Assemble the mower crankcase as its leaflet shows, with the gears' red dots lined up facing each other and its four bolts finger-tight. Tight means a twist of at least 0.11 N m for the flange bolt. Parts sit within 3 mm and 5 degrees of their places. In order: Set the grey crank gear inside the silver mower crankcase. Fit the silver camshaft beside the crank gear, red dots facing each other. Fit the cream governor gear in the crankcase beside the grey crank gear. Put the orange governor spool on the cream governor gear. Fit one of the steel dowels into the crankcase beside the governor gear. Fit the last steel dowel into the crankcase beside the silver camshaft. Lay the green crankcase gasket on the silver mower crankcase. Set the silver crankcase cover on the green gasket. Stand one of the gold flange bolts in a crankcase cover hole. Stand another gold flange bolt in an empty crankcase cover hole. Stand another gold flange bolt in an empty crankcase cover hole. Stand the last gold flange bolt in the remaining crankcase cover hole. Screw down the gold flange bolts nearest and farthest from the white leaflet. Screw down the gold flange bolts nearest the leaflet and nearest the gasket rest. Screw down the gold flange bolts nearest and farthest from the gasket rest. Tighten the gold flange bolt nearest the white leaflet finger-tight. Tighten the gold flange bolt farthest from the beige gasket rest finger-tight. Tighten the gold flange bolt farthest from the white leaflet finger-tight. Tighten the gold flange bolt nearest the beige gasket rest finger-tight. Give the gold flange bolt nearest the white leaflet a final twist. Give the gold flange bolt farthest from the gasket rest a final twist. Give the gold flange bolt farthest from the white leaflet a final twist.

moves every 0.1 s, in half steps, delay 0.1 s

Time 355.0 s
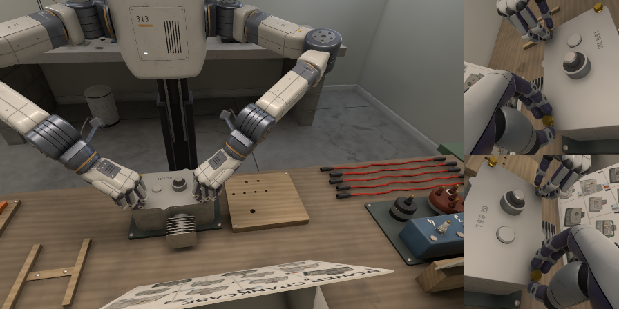C538 R444620351505600499599495489017t515531624i524562625m506563625r490540566l479539560e350551392 L491620358496600498583504556016t515469624i524438626m506437625r490459566l479461560e565549430

R502500499500440500500 L497500502500442500500e509536516
R502502499500438500500 L500502500500440500500e505564518
R503502498500428500500 L502502499500428500500e492574510
R500500497498414501500 L500500497500412500500
R502500496498402501500 L498500497499400498500
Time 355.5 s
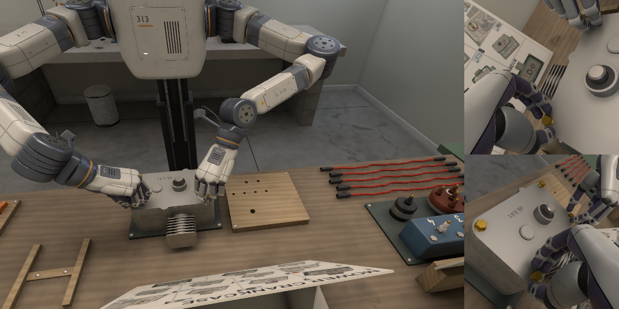C538 R444620351505600502590494542017t515531624i524562625m506563625r490540566l479539560e361557388 L491620359498600496543504590016t515469624i524438626m506437625r490459566l479461560e567557433

R500502497500398500500e624498474 L498498497499398498500
R503502498501396502500 L496500498499396498500
R502500499500398503500 L497502500499396498500e422524437
R502500499500424503500 L497502500500424497500
L497502500500462497500
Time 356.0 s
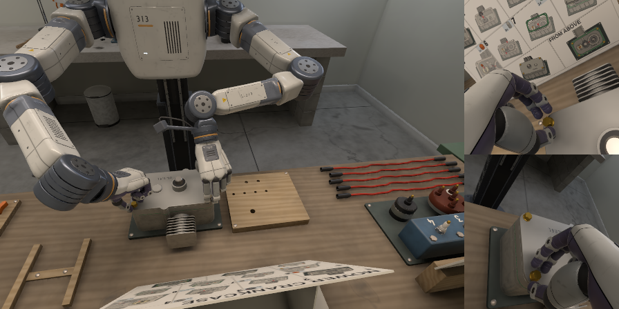C538 R444620351502600506518494598017t515531624i524562625m506563625r490540566l479539560e394557383 L490620358502600495451505587016t515469624i524438626m506437625r490459566l479461560e550568421

R497506500498490504500 L498506501
R498510501 L500512503
L501512502
R500506497
hold
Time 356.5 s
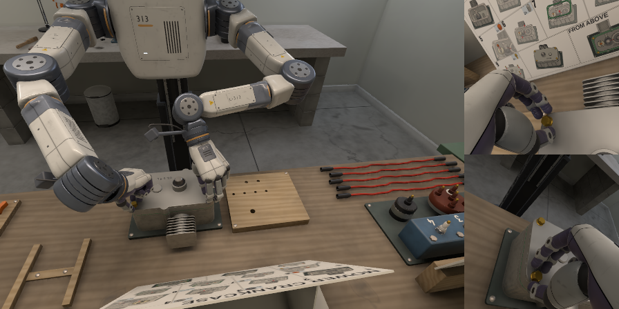C538 R444621351501600505509495599017t515531624i524562625m506563625r490540566l479539560e397557383 L490620359503600495443505582016t515469624i524438626m506437625r490459566l479461560e549569420

L500512497
hold
hold
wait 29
L503498498t500501500i500499500m500499500
L503484500e505484497
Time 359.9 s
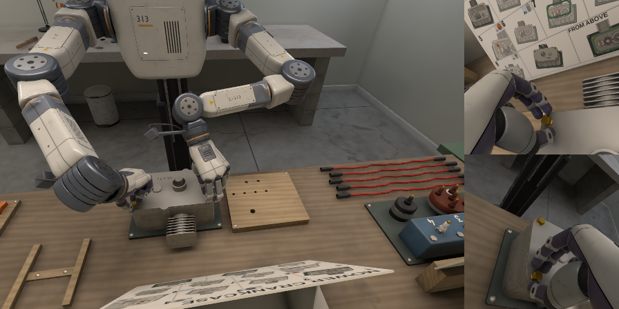C538 R444621351500600505510495599017t515531624i524562625m506563625r490540566l479539560e397557383 L490620359503600495443505582017t515469624i524438626m506437625r490459566l479461560e549569420

L502470513i500499500
L500464532
L496470554
L493482566
L487494572
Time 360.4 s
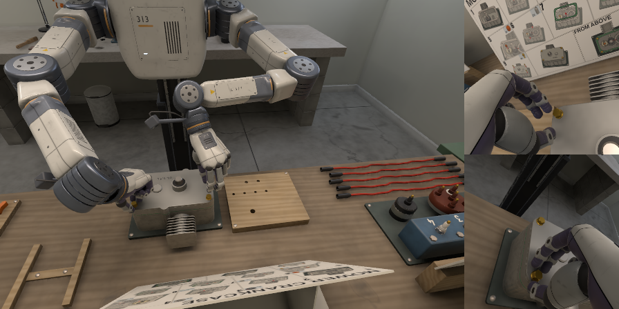C538 R444621351500600506510494599017t515531624i524562625m506563625r490540566l479539560e397557383 L490613367503600495443505582019t515470624i524436626m506436625r490459566l479461560e552567422

L486500571e506508508
L484504568e501508504
L484506558e497512502
L489506537e496510501
hold
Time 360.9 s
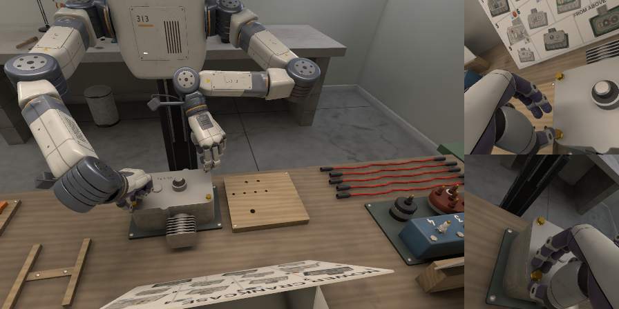C538 R444621351500600505510495599017t515531624i524562625m506563625r490540566l479539560e397557383 L486613384503600495444506582019t515470624i524436626m506436625r490459566l479461560e552569423

L500502500
hold
hold
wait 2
L499502496
hold
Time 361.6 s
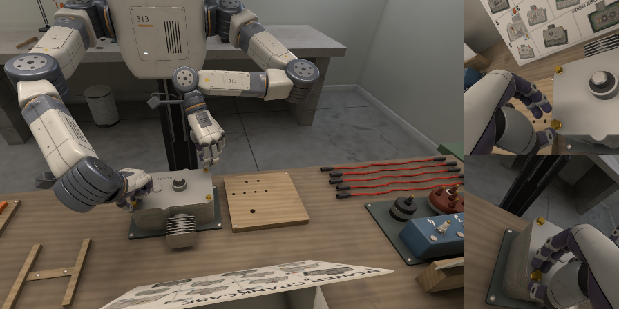C538 R444621351500600505510495599017t515531624i524562625m506563625r490540566l479539560e397557383 L486614384503600496443505582019t515470624i524436626m506436625r490459566l479461560e552569423

hold
hold
L499516498
L500530497
L500534497
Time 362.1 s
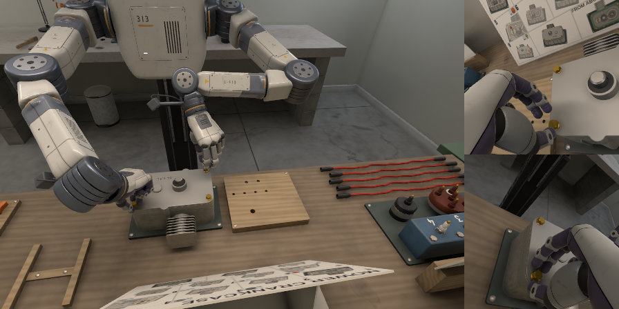C538 R444621351500600505510495599017t515531624i524562625m506563625r490540566l479539560e397557383 L486616384503600496444505582019t515470624i524436626m506436625r490459566l479461560e552571423

L502528499
L500522500
L500518500
hold
hold
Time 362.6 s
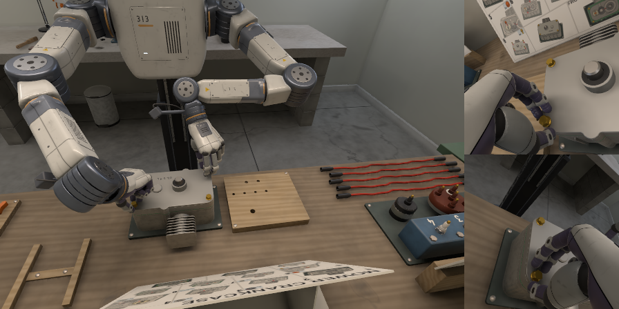C538 R444621351500600505510495599017t515531624i524562625m506563625r490540566l479539560e397557383 L486621384503600495443506582019t515470624i524436625m506436625r490459566l479461560e552573424

hold
Rt500505500i500495500m500495500 L500508497t500495500i500505500m500505500
R500506497500502500500
Rt500505500i499495500m500495500 L499508498503502500500i500506500m500505500
R499508496500504500500t500502500i499499500m500499500 L500508500503504500500t500496500m500504500
R500508497500504500500t501506498i499497499m500498499r500500498l500500498 L502508499500504500500t501496499i500503499m500502499r500500499
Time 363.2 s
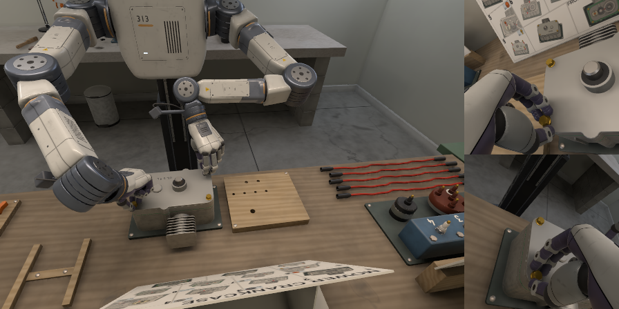C538 R444621350500600505511495599008t515535624i524558625m506558625r490540566l479539560e397557383 L486621384503600496444505583010t514466624i524442626m506441625r490459566l479461560e552573425

R499508498500506500500t501509497i499496498m500496498r500500497l501500497 L502508499500506500500t501491497i499504498m500504498r500500497l500500498
R500506500500506500500r500500497 L500508497502508499500t501491497i499504498m500504498l501500497
R500508500502510499500i500497499m500498499r500500497l501501497 L500508497502510499500i499504499r499500497
R501508502502516499500r500500497 L500508497500516500500r499500497l501499497
R501506502500530500500r500500497l501501498 L502508499501528502500r500500497e529482517
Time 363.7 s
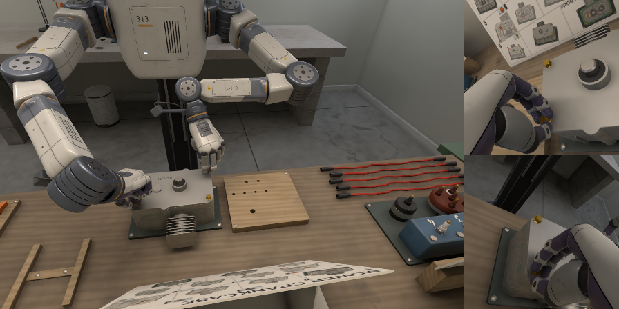C538 R444621350501600505519495598000t516540623i524554624m506555624r490540562l479540556e393557383 L486621384503600495452506587000t514461623i523446624m506445623r490459562l479461556e554572426

R501506502500556500500i499499500r500500497l500500498e430502501 L503508498501556502500r500500497l500500498e550464533
R500508500500582500500r500500497l500500498 L505508497500582500500r500500497l500500498e570454554
R500506503502598499500l500500498 L505508497500598500500l500499498e576448566
R501506504502600499500m500499500r500501498l500501498 L505508497502600499500r500499497l501499498e565450564
R501506502502600499500l500501498 L505510497502602499500l500499498e553444555
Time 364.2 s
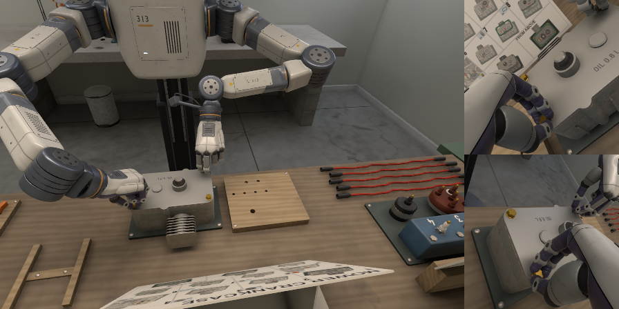C538 R444621351503600503576496565001t515539623i523554624m506556624r491540558l478540553e370558385 L486621385500600495516504599000t516460622i523447624m506446623r490459558l478460553e569560437

R501506502500598497500 L504510495501600502500e535440536
R502506503500586497500r499501499l500501499 L502508496500586503500r500499499l500499499e519436513
R502508503500574497500 L501508494500572503500l500499499e501440492
R503508500502566499500r499501499e460462513 L500508493501564502500r499499499
R503508500502560499500r500501499e473450507 L500508493501560502500r499499499
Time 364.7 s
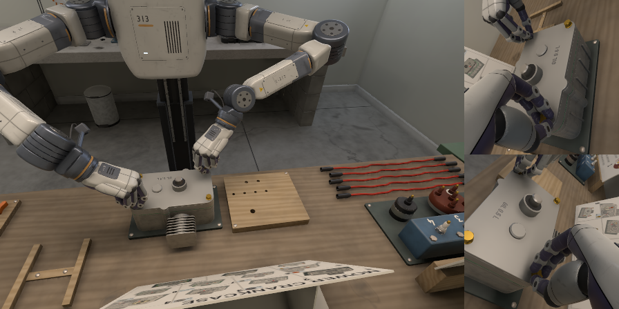C538 R443621351504600499600496498000t515540622i523554624m506555624r490542556l477542551e351552391 L487621385497600497577504563000t516459622i524447624m506446623r490458556l477459551e573544440

R504508499502556499500e487448502 L499508491498556501500
R504508499499554498500e499454498 L500508493500554500500e491520487
R504508499500552500500e497472500 L498508494500554500500e493550493
R504508499502552499500e495510503 L498510494501554502500e490566492
R504508499502556499500e487546509 L498510494501556502500e484552484
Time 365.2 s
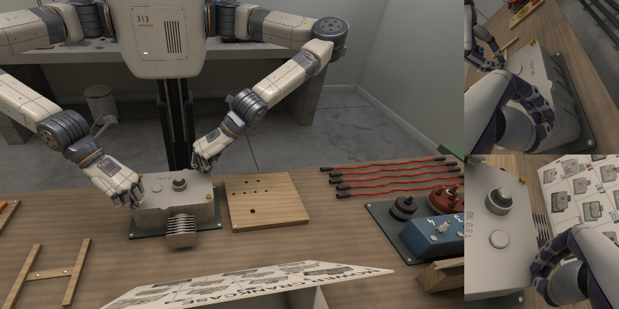C538 R444621351504600498588495453000t516540622i523554624m506555624r490543556l477542551e349544392 L487620384496600498598505521000t516460622i524447624m506446623r490457556l477458551e571548438

R504508499499560498500e491570511 L495510496503560500500e476540473
R503508498500570500500e505574507 L495508496502570499500e463528458
R504508495500584500500e525564497 L495510496502586499500e450522442
R504508495500596500500e548552486 L495510496502596499500e436520433
R504506495497602500500e569544476 L495510496502600499500e426514430
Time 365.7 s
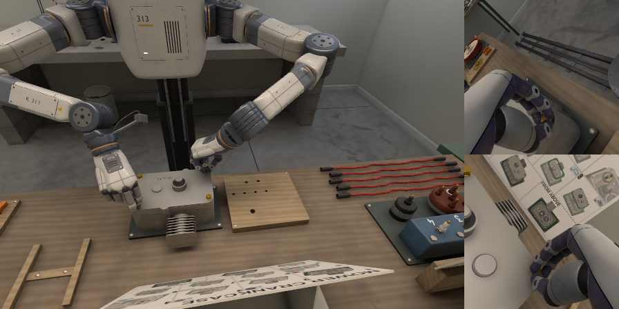C538 R444621352502600496541495409000t516541622i523555624m506555624r490543556l477542551e352559392 L487620383495600501590505457000t515460622i524446624m506446623r490457556l477458551e562554427

R504506495498602501500 L494510499502600499500e423506432
R503506493498602501500 L496510501502602499500e421500436
R502506496500578503500 L496508501502578499500
R500506497500540503500 L498508501502540499500
hold
